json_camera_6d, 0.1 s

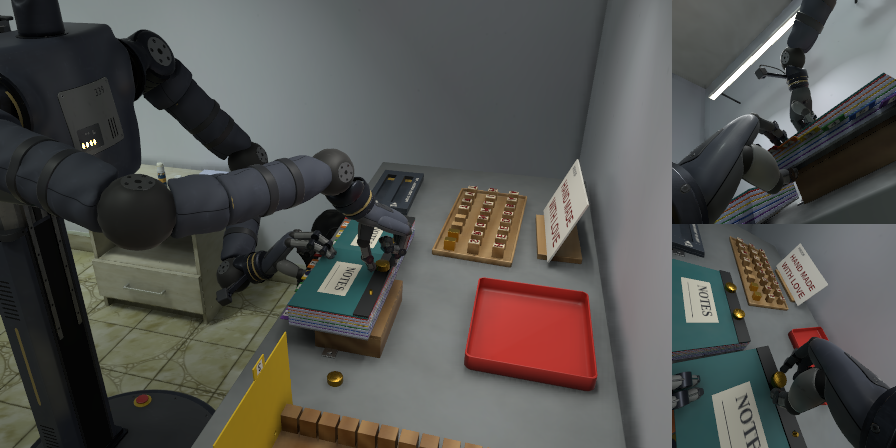R 83 67 1069, 1 90 44, 91 -19 36, 15, tips 16 26 124, 15 68 126, 7 43 70, -10 40 60, -21 38 55. L -18 76 1149, 94 27 -20, -15 86 48, 34, tips 15 -21 124, 23 -71 125, 7 -71 125, -11 -43 55, -22 -42 51. Base. Camera 1433, -2 -89 -45
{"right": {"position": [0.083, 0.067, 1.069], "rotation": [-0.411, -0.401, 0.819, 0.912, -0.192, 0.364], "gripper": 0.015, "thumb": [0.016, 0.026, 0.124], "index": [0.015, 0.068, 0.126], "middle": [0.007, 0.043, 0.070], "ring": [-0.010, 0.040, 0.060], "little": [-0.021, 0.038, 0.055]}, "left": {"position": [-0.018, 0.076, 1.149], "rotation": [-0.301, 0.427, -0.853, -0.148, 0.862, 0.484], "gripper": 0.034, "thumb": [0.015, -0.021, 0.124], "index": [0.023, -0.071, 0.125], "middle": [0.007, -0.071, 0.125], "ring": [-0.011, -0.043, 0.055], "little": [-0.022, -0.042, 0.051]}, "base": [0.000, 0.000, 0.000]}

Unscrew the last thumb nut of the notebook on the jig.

{"right": {"position": [0.083, 0.066, 1.069], "rotation": [-0.042, -0.447, 0.894, 0.999, -0.027, 0.034], "gripper": 0.015, "thumb": [0.015, 0.025, 0.124], "index": [0.015, 0.068, 0.126], "middle": [0.007, 0.043, 0.072], "ring": [-0.010, 0.040, 0.061], "little": [-0.021, 0.039, 0.056]}, "left": {"position": [-0.019, 0.076, 1.149], "rotation": [-0.300, 0.427, -0.853, -0.154, 0.861, 0.485], "gripper": 0.019, "thumb": [0.020, -0.067, 0.103], "index": [0.021, -0.049, 0.118], "middle": [0.006, -0.051, 0.117], "ring": [-0.010, -0.044, 0.055], "little": [-0.022, -0.042, 0.051]}, "base": [0.000, 0.000, 0.000]}
